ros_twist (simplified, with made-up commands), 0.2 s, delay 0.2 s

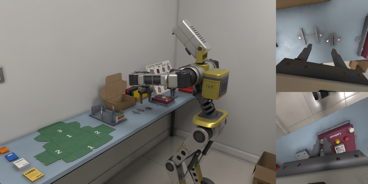R 375 -227 62, 0 0 -100, 16 99 0, 11. L 448 62 83, 0 0 -100, -33 -94 0, 66. Base. Camera -586 1396 727, 61 -73 -32, -77 -64 0

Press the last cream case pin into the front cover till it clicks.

right_twist: {linear: {x: 0.000, y: 0.000, z: 0.004}, angular: {x: 0.00, y: 0.00, z: 0.00}}
right_gripper: {position: 0.000}
left_twist: {linear: {x: 0.000, y: 0.000, z: 0.000}, angular: {x: 0.00, y: 0.00, z: 0.00}}
left_gripper: {position: 0.066}
cmd_vel: {linear: {x: 0.000, y: 0.000}, angular: {z: 0.00}}
